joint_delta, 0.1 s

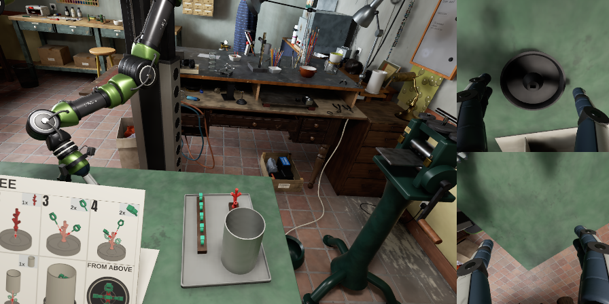R joints 0 65 13 13 -115 20, 700 -198 203, 1 0 -100, 95 -31 1, 126, tips 0 -75 146, 12 74 147, -12 74 147. L joints -19 25 58 -39 -94 -75, 590 116 39, 0 0 -100, 9 100 0, 126, tips 0 75 145, 12 -74 147, -12 -74 147. Torso joints 783. Base. Camera 1060 661 631, -82 -16 -56, -25 97 9

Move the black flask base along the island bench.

R500502497500501500500 L500509455501529524500 B500500500
